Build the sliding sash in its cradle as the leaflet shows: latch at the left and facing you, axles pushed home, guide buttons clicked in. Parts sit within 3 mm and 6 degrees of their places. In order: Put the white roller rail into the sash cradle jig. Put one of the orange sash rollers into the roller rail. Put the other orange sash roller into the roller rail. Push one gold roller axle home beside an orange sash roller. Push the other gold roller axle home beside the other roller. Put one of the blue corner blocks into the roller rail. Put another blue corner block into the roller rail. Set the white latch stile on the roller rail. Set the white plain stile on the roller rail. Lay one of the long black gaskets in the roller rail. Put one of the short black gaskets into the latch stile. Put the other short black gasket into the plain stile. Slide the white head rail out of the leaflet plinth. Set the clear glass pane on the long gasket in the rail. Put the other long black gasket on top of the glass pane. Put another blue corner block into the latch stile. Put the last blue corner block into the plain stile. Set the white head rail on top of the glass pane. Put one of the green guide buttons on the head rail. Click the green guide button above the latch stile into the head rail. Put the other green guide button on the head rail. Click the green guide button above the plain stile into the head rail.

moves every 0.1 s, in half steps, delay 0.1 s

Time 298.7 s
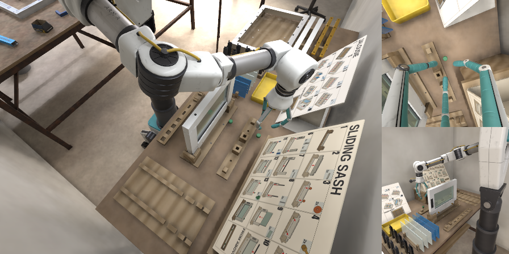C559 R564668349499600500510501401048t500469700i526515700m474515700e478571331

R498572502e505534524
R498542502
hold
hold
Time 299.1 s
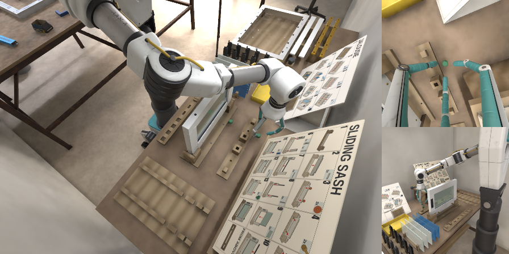C559 R564682349499600500510500401048t500469700i526515700m474515700e479578335

hold
hold
R500498502
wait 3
R498502504t500505500i496497500m504498500
R498510504500502498500
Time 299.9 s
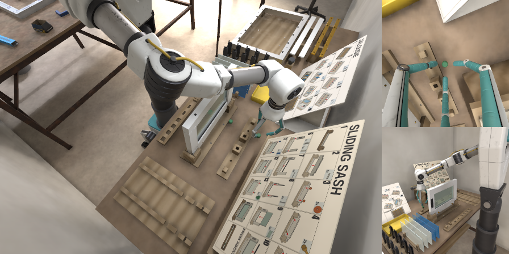C559 R564683349500600500510500401048t500470700i526515700m474515700e479578335

R498518504t500505500i496497500m504498500
R498522504t500505500i495497500m504498500
R498532504t500505500m504498500
R500540504t500506498i493496498m507496498
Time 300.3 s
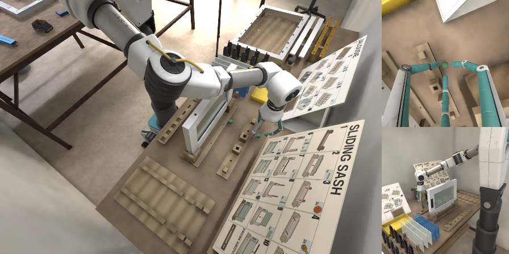C559 R564686350500600500509500400036t500476700i521512700m478512699e479580336

R500532502t500501500i499499500m501499500
Rm500500501
R498502502i502501501
hold
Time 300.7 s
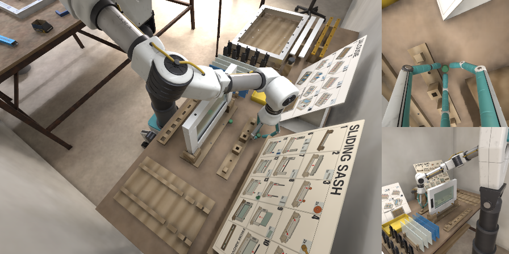C559 R565691350500600500509500400028t500479699i517510699m482510699e480583339

hold
Rt500506500i496498500m506497499
Rt500510500
R498498502t500505500i496498500
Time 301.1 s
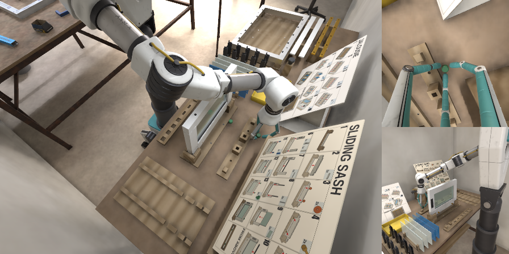C559 R564691350500600500509500400020t500484700i515509699m486509699e480583339

Rt500505500i496498500m504497500
Rt500501500i495498500m499500500
Rt500503499i497498499m502499499
Rt500507497i492495496m509495496
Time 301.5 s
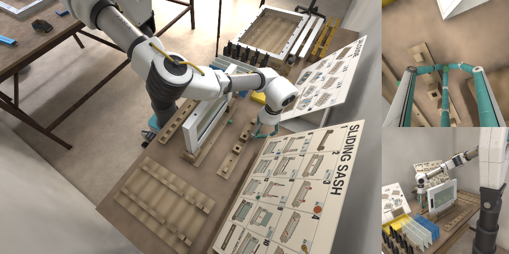C559 R564691350500600500509500400017t500487700i513508700m486508700e479583339

Rt500511496i488492494m515492494
Rt500508497i490493496m511494496
hold
Ri490494496m511494496
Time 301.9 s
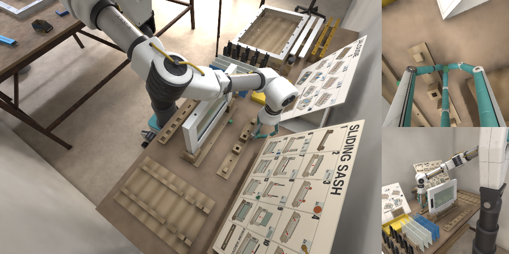C559 R564691350500600500509500400015t500488699i513507699m488508699e479583339

Ri489494496
hold
Rt500508497i489493496m512493496
Rt500509497i488493496
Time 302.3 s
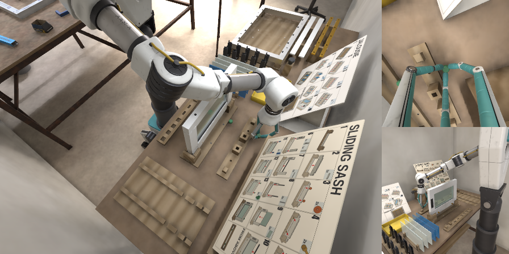C559 R564691350500600500509500400015t500488699i513508699m488508699e479583339

hold
R498484502i487493495m513493495
R498460502i487492495
R498430502m514492495e494464472
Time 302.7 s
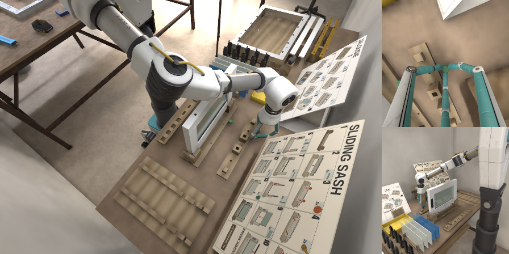C559 R564690350500600500509500400015t500488699i513508699m488508699e479583338

R498404504t500510497e492450464
R494388506e490442461
R489378513i486492495e484440459
R477376521500498500500i485492494m514492494e480442457
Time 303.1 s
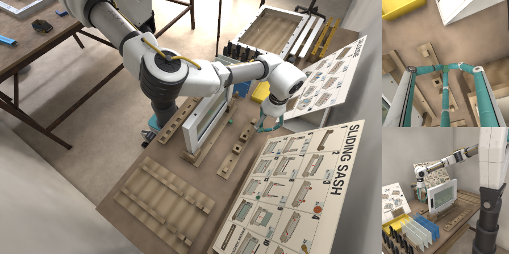C559 R564672350501600500509500400014t500488699i513507699m488507699e477573330

R466378532500496502500t500511496m515491494e476446459
R454384541500496502500e472448460
R445390549500494502500e468452462
R435396558502494502500e468452464
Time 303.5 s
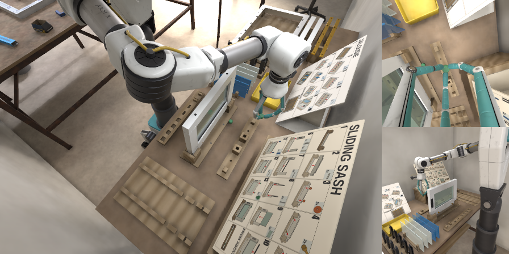C559 R558654355501600500511500401014t500488699i513508699m488507699e473565325

R429400564502494502500
R426404566500494502500
R426406568500494502500
R426406566500492502500
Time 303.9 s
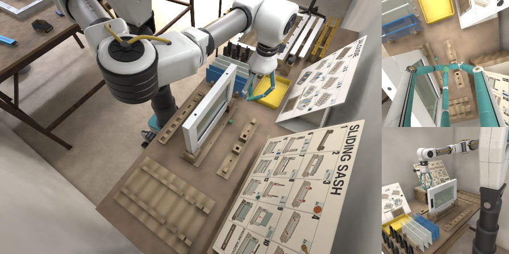C559 R546637365501600500515500401014t500488699i513508699m488507699e467557319

R426406568500492502500
R426406566502492502500e487452489
R426410568502494502500
R435438560502494502500
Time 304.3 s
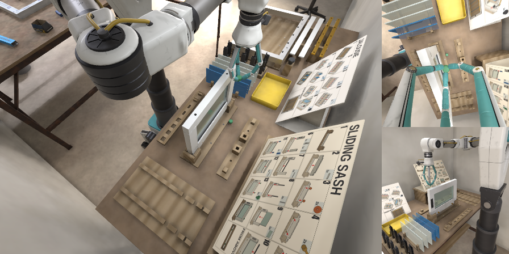C559 R532619378502600501520500402014t500488699i513508699m488507699e464548315

R452484543
R471516526
R489520513
hold
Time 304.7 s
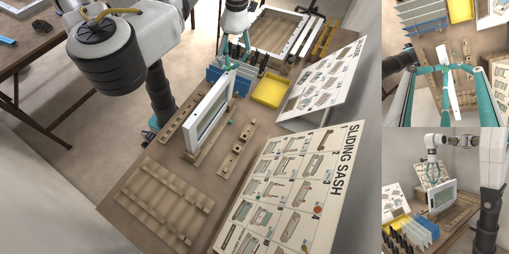C559 R525618383501600501521501402014t500488699i513508699m488507699e463547315

hold
hold
Rt500510497i485491494m516492494
hold
hold
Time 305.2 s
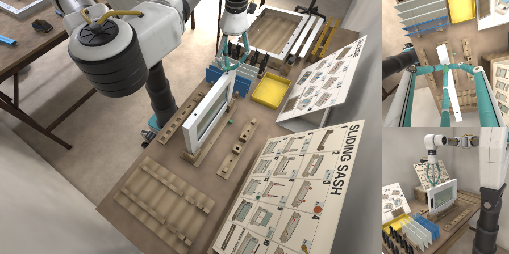C559 R525619384501600501521501402014t500488699i513508699m488507699e463548315

R496506506492500496500
R494512508486500493500
R494518508
R496516506492500496500
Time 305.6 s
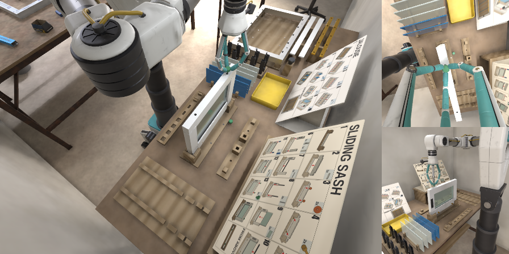C559 R525620384503600496521496402014t500488699i513507699m488508699e465549316

R498518504
R498518504
hold
hold
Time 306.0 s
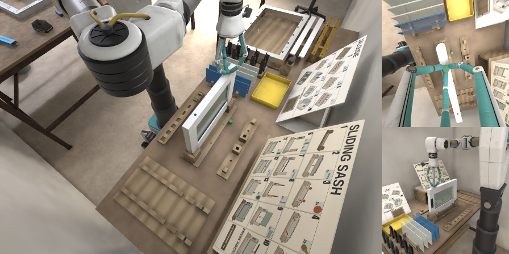C559 R525623384504600494521494403014t500488699i513507699m488508699e465550316

R500500502
hold
hold
hold
Rt500508498i488494496m511494496
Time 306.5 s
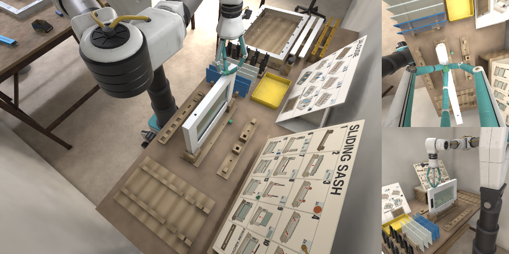C559 R525624384504600494521494403014t500488699i513507699m488508699e465551316

Rt500503499i496498499m504498499
Rt500499500i501500500m499500500
Rt500499500i501501500m499501500
Rt500498500i501501500m499501500
Rt500498500i502501500m498501500
Rt500497500i503501500m497502500
Ri502501500m498501500
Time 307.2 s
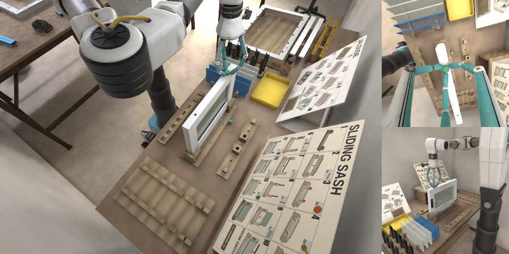C559 R525624384504600494521494403020t500485699i515509699m486509699e465551316

Rt500497500
Rt500497500m499500500
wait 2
R498496504
R498488504
R500480502502500500500
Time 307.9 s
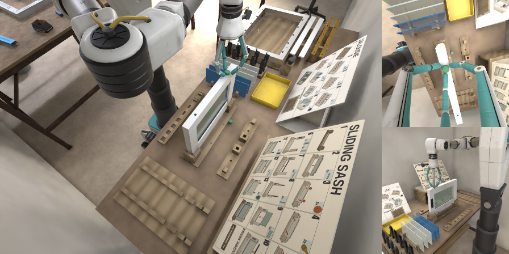C559 R525624384504600494521494403026t500480699i517509699m483510699e465551316

R502476500506500504500
R504476496510500507500
R502484498508500508500
hold
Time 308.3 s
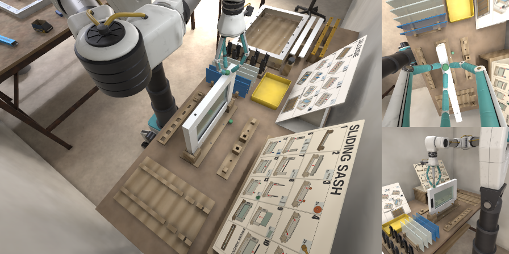C559 R525621383502600497521497402026t500480699i517509699m483510699e465549316

hold
hold
Rt500502500i498499500m501499500
Rt500504500i496498500m503498500
Ri496498500
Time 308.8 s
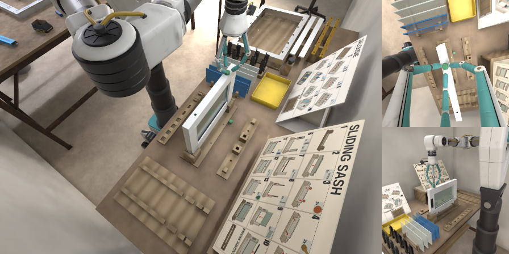C559 R525620383500600499521499402024t500481699i516509699m484510699e464549316

Rt500504500i496498500m503498500
Rt500504500i496498500m503498500
Rt500504500i496498500m503498500
Rt500504500i496498500m503498500
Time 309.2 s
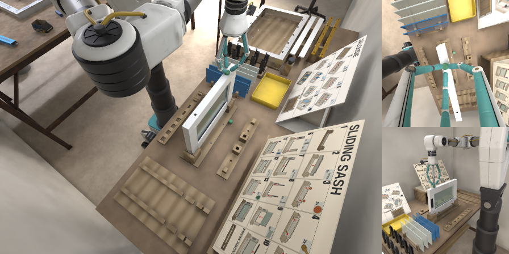C559 R525620383500600499521499402014t500487699i511506699m488507699e464549316

Rt500504500i496498500m503498500
Rt500504500i496498500m503498500
Rt500504500i496498500m503498500
Rt500504500i496498500m503498500
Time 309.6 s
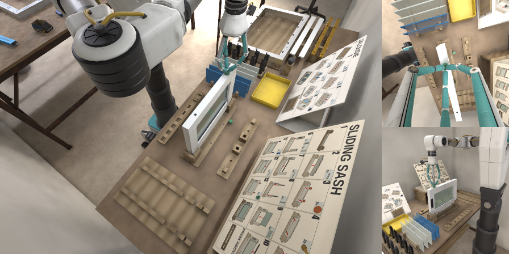C559 R525620383500600499521499402005t500491699i507504699m491505699e464549316

Rt500504500i496498500m503498500
Rt500504500i497498500m504498500
Rm504498500
Rt500501500i498498499m501500500
Rt500506498i492494497m506496498
Rm506496497
R500504502
R500510502
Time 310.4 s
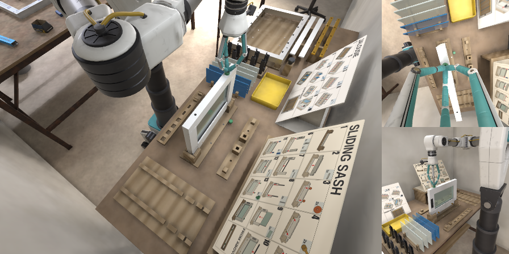C559 R525620383500600499521499402000t500495700i504503701m494503700e464549316

R498514502
R498512504
Rt500508497i491494496m508496497
Rt500512495i486491493m513493494
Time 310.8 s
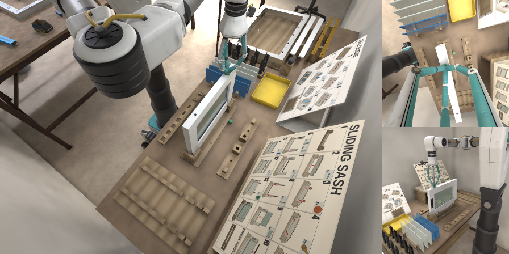C559 R525621383500600499521499402000t500495700i504503700m494503700e464550316

Rt500513495i484490493m515492494
R498508502
hold
R498506502
R498490502500500502500
R498474502
R498456502m514492494e496472496
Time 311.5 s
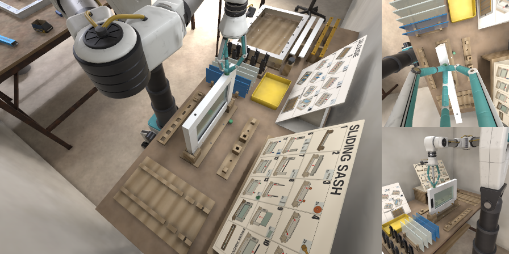C559 R525621383500600500521500402000t500496699i503503700m495503700e464549316

R498448504e498466498
R498462504
hold
hold
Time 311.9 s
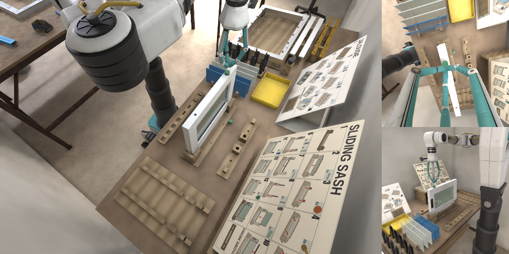C559 R525614383500600500521500402000t500496699i503503700m495503700e464545316

hold
Rt500505499i493495497m505497498
Rt500504498
Rt500504498i494495497
hold
Ri493496497
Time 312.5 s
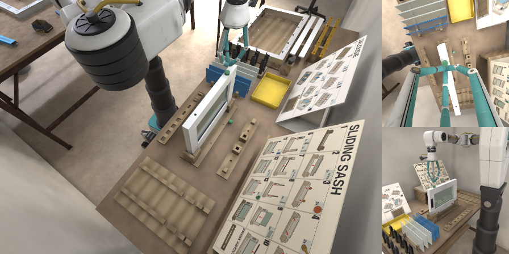C559 R525614383500600500521500402000t500495699i504503700m494503700e464545316

Ri493496497
hold
R502498500t500504498i494496497
R519500483504496506500t500499499i499499498m501500498
R540504462509494514500t500490500i508504499m493504499
R561508441515492521500t500484500i514508500m488507500
R572514430517490525500
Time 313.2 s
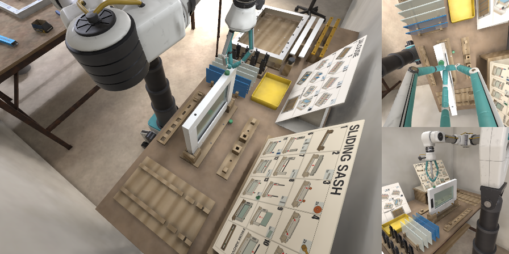C559 R529614379495600503524504403007t500489699i507505699m491505699e465545316

R574532428517490525500
R565558436515490521500m498502500
R540590460509494516500m499501500
R513614483t500501501i500499500
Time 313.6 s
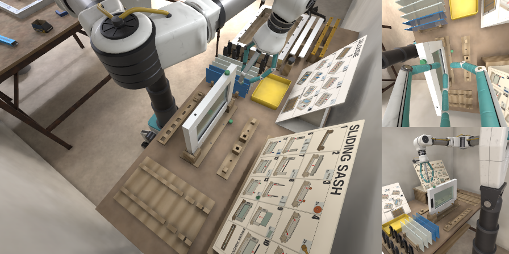C559 R541623367479597513528519406030t500478699i518511700m482510699e472551321

R494628502500498502500e501560510
R487632511t500501500
R487632511
R487634511
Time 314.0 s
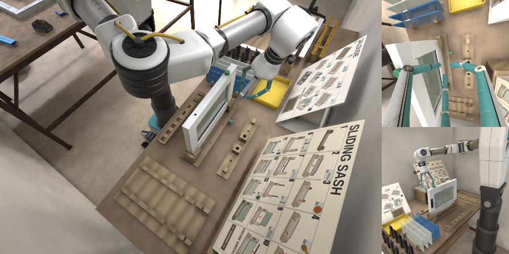C559 R540643367477596513528520406029t500479700i518510700m482511699e472559323

R487632511
R487626513e493562518
R485614513e497552518
R485598513
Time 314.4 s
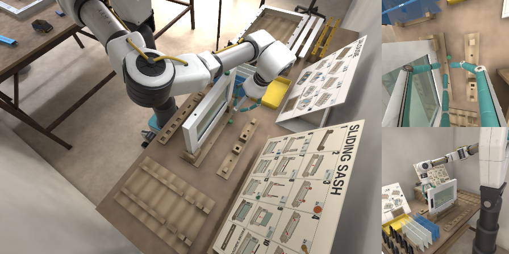C559 R537668369477596513528520406029t500479699i518510700m482511699e472573327

R485584511
R487572511
R490546509
R494522506
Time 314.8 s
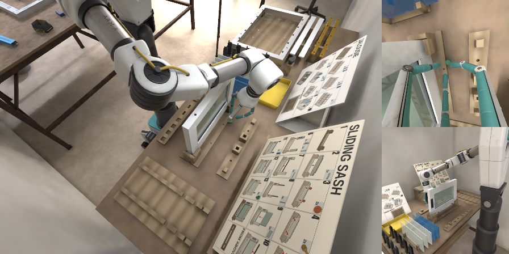C559 R535682370477596513528520406029t500479699i518510700m482511699e471579329

hold
hold
hold
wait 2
R500516502
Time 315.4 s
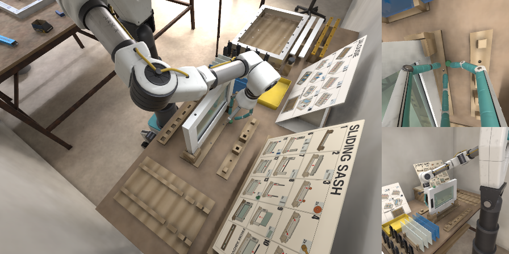C559 R535683370478597513528519406029t500479699i518510700m482511699e471580329

R502534502500502500500
R500546502
R500544502
R498532504
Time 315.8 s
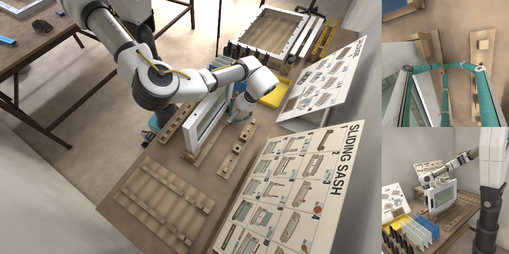C559 R535688370477596514527520406029t500479699i518510700m482511699e471582331

hold
R500502502
hold
hold
hold
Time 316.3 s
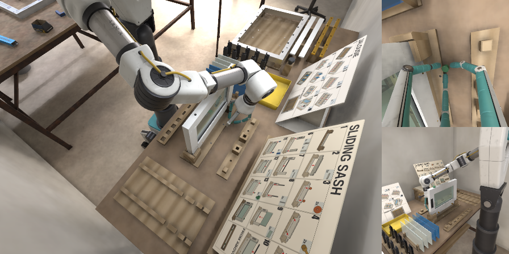C559 R535692370478597514527520406029t500479699i518510700m482511699e471584333

Rt500502500i497498500m502499500
Rt500508500i495497500m507496500
Rt500509500i495497500m509495500
Rt500504500i495497500m504498500
Ri497499499
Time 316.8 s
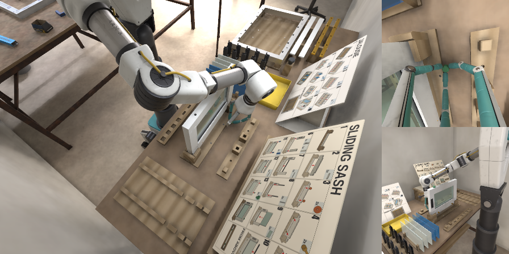C559 R535692370478597513527519406018t500486699i514508700m487508700e471584333

Rt500505498i491495497m507496497
Rt500510496i487493494m513492494
Rt500509497i489494495m512493495
Rm511494496
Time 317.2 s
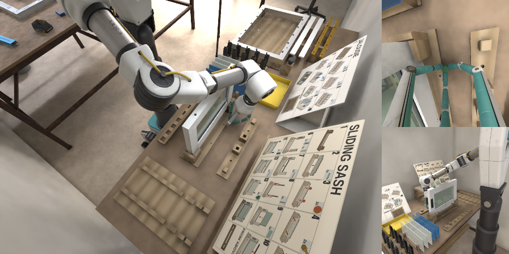C559 R535691370478597513527519406015t500487699i512507699m488507699e471584333

Rt500507498i490494496
hold
hold
R500476502
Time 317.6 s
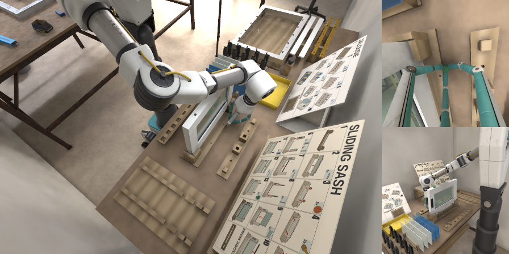C559 R535692370478597513527519406015t500487699i512507699m488507699e471584333

R500450500e499472482
R500416492e492454468
R497394484e488442461
R493378476e481438455
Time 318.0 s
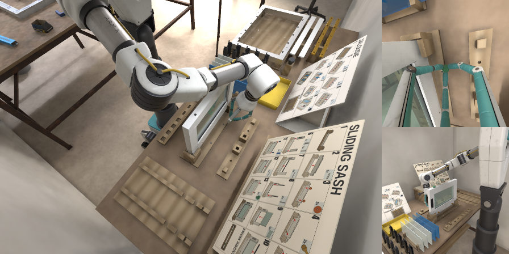C559 R535683369478597513527519406015t500487699i512507699m488507699e471581330

R490370472e477434455
R488366471e476434457
R488364471t500509497i487492495m513492495e476432461
R488364471t500510496i486491494m514491494
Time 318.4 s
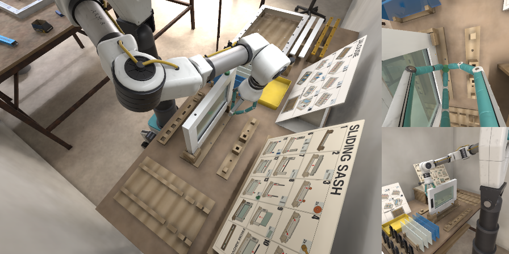C559 R534658363479597513528519406015t500487699i512507699m488507699e466566320

R488364471t500511496i485491494m515491494
R488364471
R486364469
R480366467t500509497i487492495m513492495e473434475
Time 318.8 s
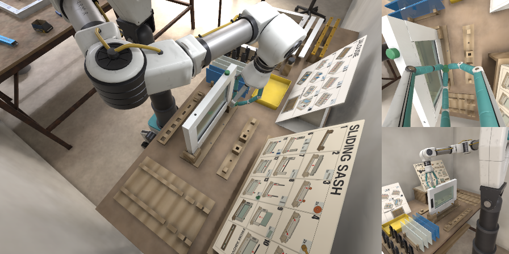C559 R532637358479597513527519406014t500487698i512507699m488507699e463558316

R468374464t500508498i488493496m512492496e464434474
R440400457t500507498i490494496m510493496
R411430451i489494496m511493496
R389462448i490494497m510494496
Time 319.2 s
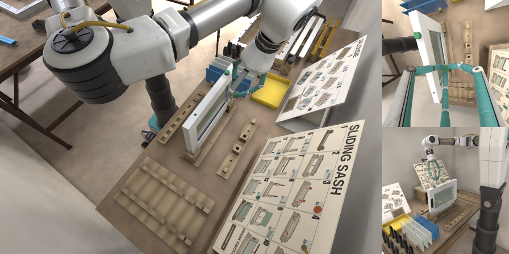C559 R523617350478597513527519406015t500487699i512507699m488507699e452546309

R379482447
R375494451
R381502455
R410516467
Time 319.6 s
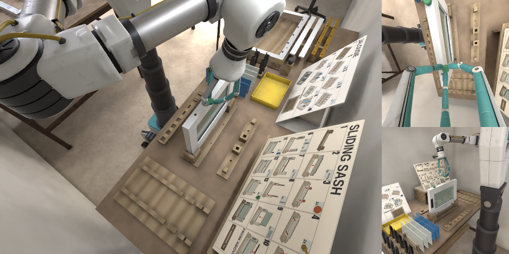C559 R502615340479597513527519406015t500487699i512507700m488507699e430545303

R443530481
R476526493
R492514500
hold
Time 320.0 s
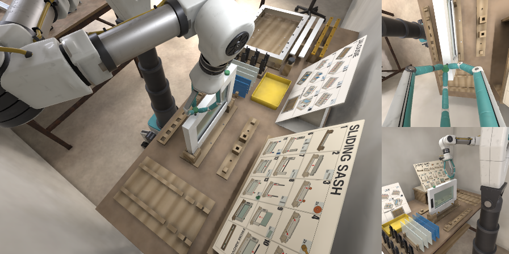C559 R495619338478597514527520406015t500487699i512507700m488507699e423547302

hold
hold
hold
R500498502
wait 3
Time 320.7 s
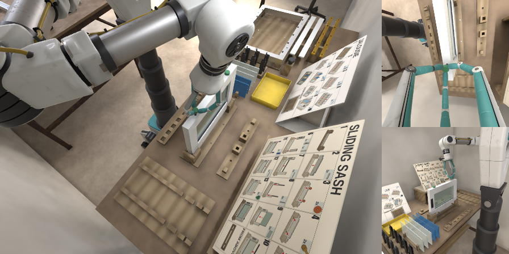C559 R495619338478597514527520406015t500487699i512507700m488507699e423547302

R498500506494500494500
R496500508487500489500
R493502510483500485500
R493500510483500483500
R496500508487500489500
